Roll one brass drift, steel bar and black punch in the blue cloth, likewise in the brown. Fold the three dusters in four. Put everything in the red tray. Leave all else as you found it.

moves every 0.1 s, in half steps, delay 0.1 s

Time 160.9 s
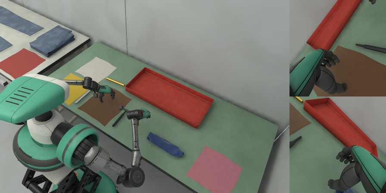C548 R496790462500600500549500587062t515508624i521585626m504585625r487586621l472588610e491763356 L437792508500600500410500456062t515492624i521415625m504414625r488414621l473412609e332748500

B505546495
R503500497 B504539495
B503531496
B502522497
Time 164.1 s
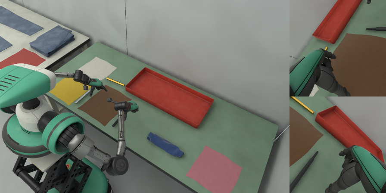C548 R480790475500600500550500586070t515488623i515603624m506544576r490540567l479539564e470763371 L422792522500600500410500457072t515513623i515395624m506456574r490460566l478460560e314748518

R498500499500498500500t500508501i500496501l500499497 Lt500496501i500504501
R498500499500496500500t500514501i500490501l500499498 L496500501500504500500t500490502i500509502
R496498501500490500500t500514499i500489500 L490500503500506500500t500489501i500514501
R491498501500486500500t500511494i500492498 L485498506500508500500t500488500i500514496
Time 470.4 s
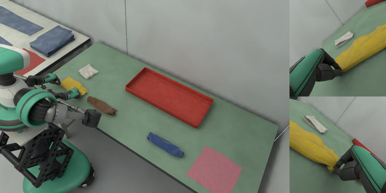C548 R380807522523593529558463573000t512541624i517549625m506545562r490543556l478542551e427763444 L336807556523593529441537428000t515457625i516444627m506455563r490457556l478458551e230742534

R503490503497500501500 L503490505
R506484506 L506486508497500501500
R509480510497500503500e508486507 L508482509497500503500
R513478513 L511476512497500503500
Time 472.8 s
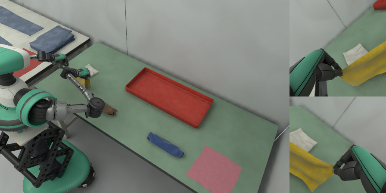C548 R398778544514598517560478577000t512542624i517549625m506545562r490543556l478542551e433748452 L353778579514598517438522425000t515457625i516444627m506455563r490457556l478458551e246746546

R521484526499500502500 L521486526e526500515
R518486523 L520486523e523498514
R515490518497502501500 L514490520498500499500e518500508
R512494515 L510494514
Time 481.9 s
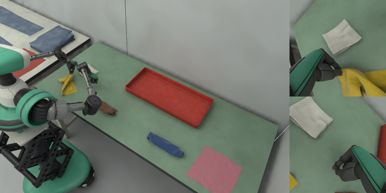C548 R400801548480595475559532574000t509544622i520548625m506543570r490541563l479539557e426752461 L356801582480595475440468427000t515455625i516443627m506455563r490457556l478458551e269753551

R509516511497500503500i500503501m500500501r500500501 L509518511497500503500
R508514509t502499500l501500501 L508516509
R506512506497500501500m500500501 L506514506497500501500
R504510506t503501500i501499500 L504510506
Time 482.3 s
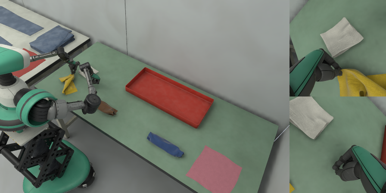C548 R402805550478594472558535573000t509545622i520549625m506543572r490541564l479540558e424752463 L358805585478594472440465428000t514455625i516443627m506455563r490457556l478458551e274754552

R503506505499500502500m500500498r500500498l500500499 L503506505
R501504503m500500497l500500498 L503504503500500500500
Rt502501500r500500497l500500498
Rm500500498l500500498
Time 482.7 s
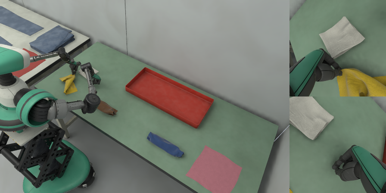C548 R403806551477593471558537573000t510545622i521549625m506543570r490541563l479540557e424752464 L359806586478593472440464428000t514455625i516443627m506455563r490457556l478458551e275754551

hold
hold
R500494500t502498500i500501500
R499486497503498497500t502489502i499509502m500500503r500500502l501500502
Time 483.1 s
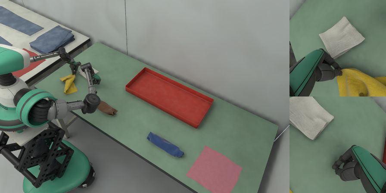C548 R403807551477593472558536573000t510545622i521549625m506543569r490541561l478540555e424752464 L359807586478593472440464428000t514455625i516443627m506455563r490457556l478458551e275754551

R496472494506494496500t501481502i497519502m500500505r500500504l501499503
R492462491509492492500t502481501i497520501m500500505r500500505
R491454490511490491500i497512499r500500502l500500502
R489452490514488490500r500500501
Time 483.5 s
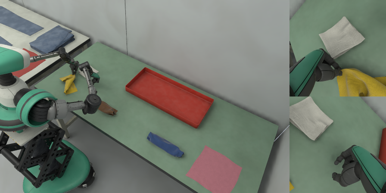C548 R402801550482595475556531577014t512526624i519568627m506543574r490540565l479539558e425751462 L359807586478593472440464428000t514455625i516443627m506455563r490457556l478458551e275754551

R485456489513486492500t501499500i498501499l500500501
R484466486513484494500
R484474486511482493500t501500501
R481478487508480494500i499500500
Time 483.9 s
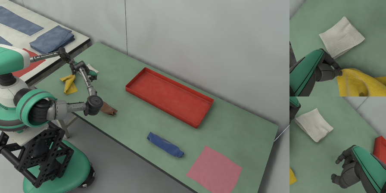C548 R400793548490598483549520585018t513524624i516570626m506543574r490540566l479539559e429750458 L359807586478593472440464428000t514455625i516443627m506455563r490457556l478458551e275754551

R479482489508480496500
R475482487510480497500t501501500i499499500
R473484487510478497500e511492485
R473486487508478496500
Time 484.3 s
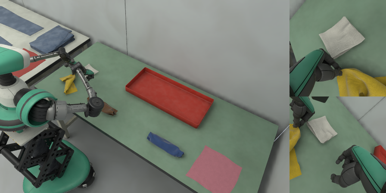C548 R395789546495599489537512592018t514524624i516570626m506543574r490540566l479539559e431749455 L359807586478593472440464428000t514455625i516443627m506455563r490457556l478458551e275754551

R470486488508480496500
R468488487510480497500
R465488486510478497500
R463490485508478496500
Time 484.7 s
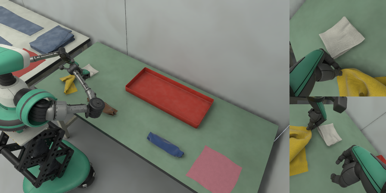C548 R389786543499600494523506597017t514524624i515569626m506543574r490540566l479539559e432748452 L359807586478593472440464428000t514455625i516443627m506455563r490457556l478458551e275754551

R461492485508480496500
R460494487508480496500
R462496487508480496500
R464496488507482498500
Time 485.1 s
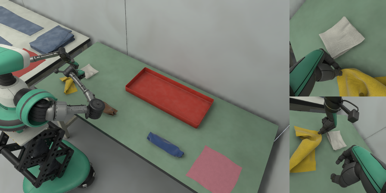C548 R381785541502600500508500600017t514524624i515569626m506543574r490540566l479539559e433749451 L359807586478593472440464428000t514455625i516443627m506455563r490457556l478458551e275754551

R470498490506488500500
R477498492504490499500
R487500496503494499500
R494500498
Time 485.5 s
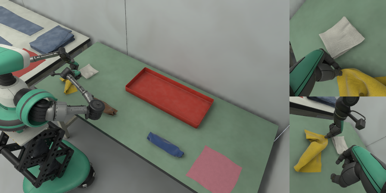C548 R376784539503600504499496600017t514524624i515569626m506543574r490540566l479539559e433750450 L359806586478593472440464428000t514455625i516443627m506455563r490457556l478458551e275754551

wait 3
Rt501499500i500502500m500500501
Rt500490502i501512502m499500513
Rt500477502i503524502m498516536
Rt500470499i507529499m498547546
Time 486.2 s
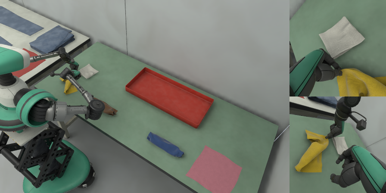C548 R375785539503600504499496600022t515521625i516574626m506543578r490540566l479539559e432750450 L359806586478593472440464428000t514455625i516443627m506455563r490457556l478458551e275754551

Rt501475496i504522496m499559533
Ri505512497m502540512
Rm502521501
hold
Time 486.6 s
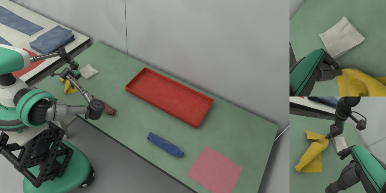C548 R375785539503600504499496600095t515490623i521603625m505598625r490540566l479539559e432750450 L359807586478593472440464428000t514455625i516443627m506455563r490457556l478458551e275754551

hold
hold
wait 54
R498500499500504500500t500510502i500496501m501496500
R496500499502508501500t500516502i500491501m501491500
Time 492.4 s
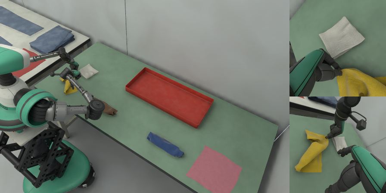C548 R375785539503600504499496600096t515488623i524606624m506606625r490540566l479539559e432750450 L359807586478593472440464428000t514455625i516443627m506455563r490457556l478458551e275754551

R493500496502512501500t500517501i500488501m500488500
R489500494502516501500t499512500i500488500m500488500
R487500494502522501500t499511500i500489500m500488500
R485502495502528501500t500510500i500489500m500488500e486508523
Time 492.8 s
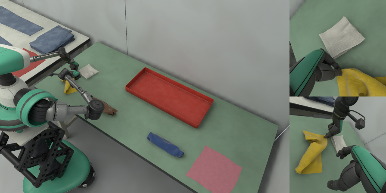C548 R374785538503600505507495600071t515506624i524592626m506593625r490540566l479539559e431751451 L359807586478593472440464428000t514455625i516443627m506455563r490457556l478458551e275754551

R485504495502530501500t500508500i500489500m500488500
R483504494502530501500i500489500m500488500
R484504492502530501500t500503500i500495500m500495500
R484504492502532501500t500503500i500496500m500496500
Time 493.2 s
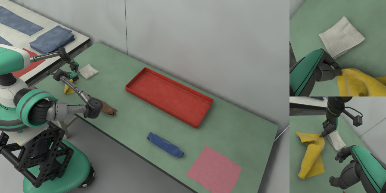C548 R371785537503600506527493596046t515516624i524578626m506578625r490540566l479539559e428754456 L359807586478593472440464428000t514455625i516443627m506455563r490457556l478458551e275754551

R483506494502532501500t500503500
R482508496502532501500i500497499m500497499
R482508496502532501500t501510498i500493498m500494498r500500498l500501498
R482508496502532501500t500501500i500499500m500500501r500500501l500500501
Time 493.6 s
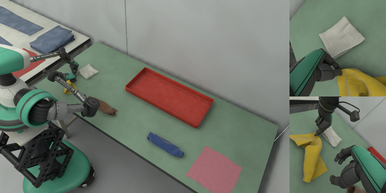C548 R368787536504600507548492587039t515519624i524573625m506573625r490540566l479539559e422758461 L359806586478593472440464428000t514455625i516443627m506455563r490457556l478458551e275754551

R483508494502530501500i500502501m500502501r500500501l500500501
R482508496502530501500
R484508497503530503500e468512521
R484508499504530506500e472506520
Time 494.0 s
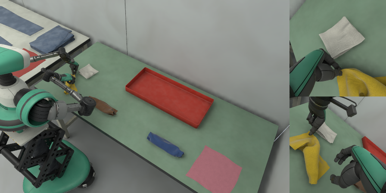C548 R364788535505600507566491575037t515521624i524573626m506573625r490540566l478539560e415762465 L359806586478593472440464428000t514455625i516443627m506455563r490457556l478458551e275754551

R484510499504530508500e491472533
R482510498504530508500e505438546
R486510497504530508500e506428551
R486512497504530508500e498440544
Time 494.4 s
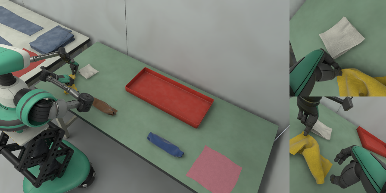C548 R361790535502600510581492559037t515521624i524573626m506574625r490540566l478539560e412757472 L359806586478593472440464428000t514455625i516443627m506455563r490457556l478458551e275754551

R484514499504532508500e488454536
R484514499504532508500e483464532
R484514499504530508500e481474525
R485516499504526508500e480482521
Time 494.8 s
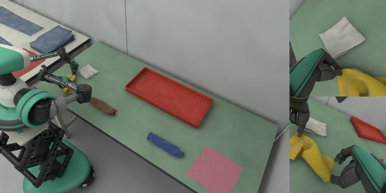C548 R358793535500599512592495539037t515521624i524573626m506574625r490540566l478539560e410746480 L359806586478593472440464428000t514455625i516443627m506455563r490457556l478458551e275754551

R487512502502524507500e482486517
R489512501503520505500e485492514
R492508499501514504500e489498509
R494504500501510503500e492500504
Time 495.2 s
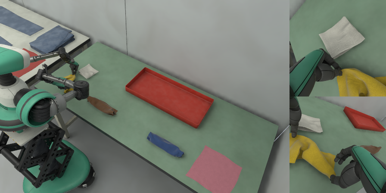C548 R355796535498599515597499523037t515521624i524573626m506574625r490540566l478539560e407744484 L359807586478593472440464428000t514455625i516443627m506455563r490457556l478458551e275754551

R496502499
hold
hold
hold
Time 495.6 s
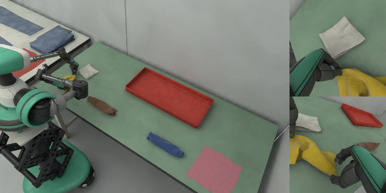C548 R354797535498599515598499518037t515521624i524573626m506574625r490540566l478539560e405744484 L359806586478593472440464428000t514455625i516443627m506455563r490457556l478458551e275754551

R499504502
R499508502
R499514502
R499516502
R501518503
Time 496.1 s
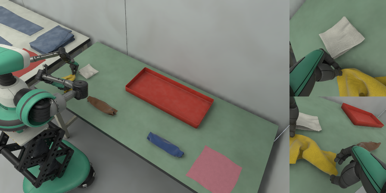C548 R354799535498599515598500518037t515521624i524573626m506574625r490540566l478539560e405744484 L359807586478593472440464428000t514455625i516443627m506455563r490457556l478458551e275754551

R501518503
R501520503
R499520502
R499518502
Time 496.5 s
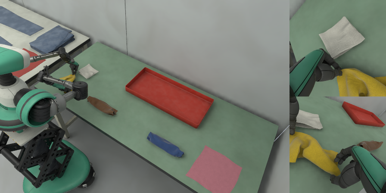C548 R355802536498599515598499518037t515521624i524573626m506574625r490540566l478539560e405746484 L359807586478593472440464428000t514455625i516443627m506455563r490457556l478458551e275754551

R499518502
R499516502
R499512502
hold
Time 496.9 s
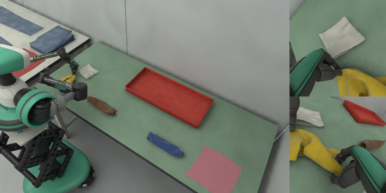C548 R354806537498599515598499518037t515521624i524573626m506574625r490540566l478539560e404748483 L359807586478593472440464428000t514455625i516443627m506455563r490457556l478458551e275754551

hold
hold
Rt500505500i500494500m500495500
hold
Rt500505500i500494500m500495500
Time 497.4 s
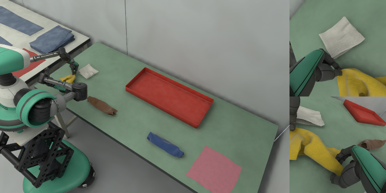C548 R354807537498599515598499519035t515522624i524572626m506572625r490540566l478539560e404748483 L359807586478593472440464428000t514455625i516443627m506455563r490457556l478458551e275754551

Rt500504500i500494500m500495500
Rt500504500i500494500m500495500
Rt500504500i500494500m500495500
Rt500504500i500494500m500495500
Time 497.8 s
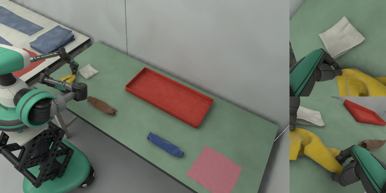C548 R354807537498599515598499518021t515528624i524563626m506565625r490540566l478539560e404748483 L359807586478593472440464428000t514455625i516443627m506455563r490457556l478458551e275754551

Rt500504500i500494500m500495500
Rt500505500i500493500m500495500
Rt500505500i500493500m500495500
Rt500505500i500493499m500495500
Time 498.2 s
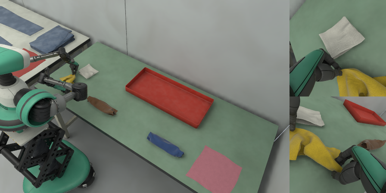C548 R354807537498599515598499518009t515533625i524556626m506559625r490540566l478539560e404748483 L359807586478593472440464428000t514455625i516443627m506455563r490457556l478458551e275754551

Rt500505500i500493498m500494500
Rt500505500m500494500
Rt500507500m500494500
Rt500504499i499498499m500495499
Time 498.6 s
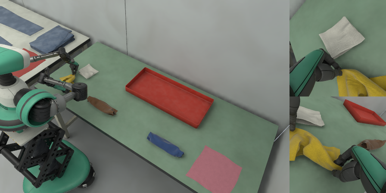C548 R354807537498599515598499518001t515536625i525550626m507553626r490540566l478539560e404748483 L359807586478593472440464428000t514455625i516443627m506455563r490457556l478458551e275754551

Rt502519493i496491497m499491495r500500499l501500499
Rt504533484i494484493m498484490r500500497l501500497
Rt506543477i492479490m497480487
Ri493479489r500500497l501500497
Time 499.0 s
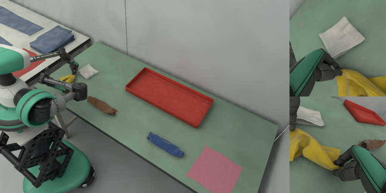C548 R354807537498599515598499518000t514537625i524550626m506551626r490540565l479539558e404748483 L359807586478593472440464428000t514455625i516443627m506455563r490457556l478458551e275754551

Rr500500497
Rr500500497l500500498
Ri492481490m497479487r500500497l500500498
Rr500500497l500500498
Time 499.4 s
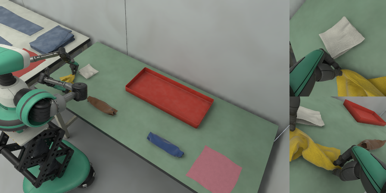C548 R354807537498599515598499518000t514538625i525549625m507552626r490540561l479539555e404748483 L359807586478593472440464428000t514455625i516443627m506455563r490457556l478458551e275754551

Rl500501498
Rr500501498l500501498
hold
Rr499501498l500501499
Rr499501499
Rl500501499
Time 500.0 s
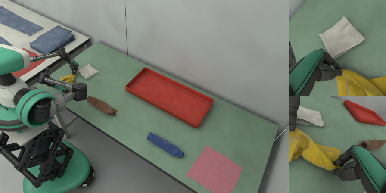C548 R354807537498599515598500518000t514538625i525549625m507552627r490542557l478541551e404748483 L359807586478593472440464428000t514455625i516443627m506455563r490457556l478458551e275754551

Rr500502499l500501499
hold
L500498500
R501498498500498500500e504492501 L498496499
R503496499500496500500 L498494499
R504492499500494500500 L498492499503500499500
R504490499498492499500 L501490498503500497500
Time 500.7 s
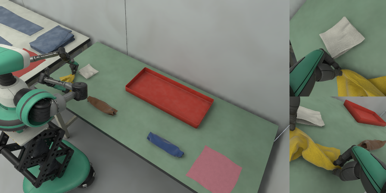C548 R355807537497599515598499520000t514538625i525549625m507552627r490543556l478542551e404747483 L358806586478593472440464428000t514455625i516443627m506455563r490457556l478458551e275754552

R504488499498492499500 L499488497506500496500
R504488499498490499500 L499486497506502496500
R507486498498488499500 L496486499506502496500
R510484497498486499500 L496484499506502496500
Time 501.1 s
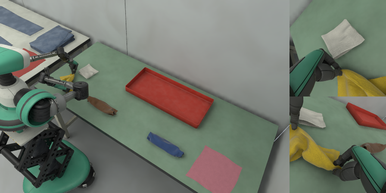C548 R356805537497599514597499525000t514538625i525549625m507552627r490543556l478542551e406745483 L358804585480595475439468427000t514455625i516443627m506455563r490457556l478458551e273754551

R511482498498486499500 L497482497506502496500
R511482498498486499500 L497480497506502496500
R511482499498486499500 L497480497506502496500
R511482499499486497500 L495480496506502496500
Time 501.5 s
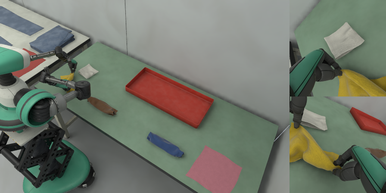C548 R358801536496599512594499535000t514538625i525549625m507552627r490543556l478542551e410742482 L358800585483596479437473427000t514455625i516443627m506455563r490457556l478458551e270753551

R511482498499486497500 L495480496506500496500
R513482498498486499500 L496480494506500494500
R515480499498486499500 L496480494506502496500
R515480499496486499500e522476493 L496478494506502496500
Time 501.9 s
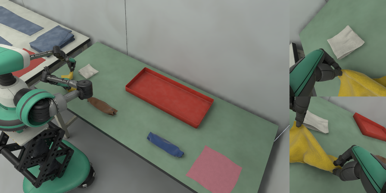C548 R360798536496599511590499544000t514539625i525549625m507552627r490543556l478542551e414739480 L357796585486598484436479427000t514456625i516443627m506455563r490457556l478458551e266752551

R513480498497486497500e519474494 L496476494506502496500
R515482499497486497500 L494476494506502496500
R516480497497486497500 L492476491504502495500
R516480497496486499500 L493476489504502495500
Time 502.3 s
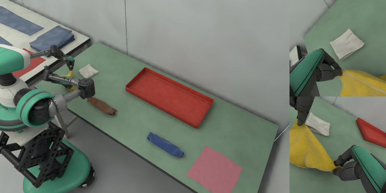C548 R363794535497600508585499553000t514539625i525548625m507552627r490543556l478542551e418734479 L356792584489599488434484427000t514456625i516443627m506455563r490457556l478458551e263751551

R518480498496486499500 L491474489504502495500
R520480498497486497500 L491474489505502497500e480484502
R520480498497486497500 L491476489505502497500
R520480498496486499500 L491476489506500496500
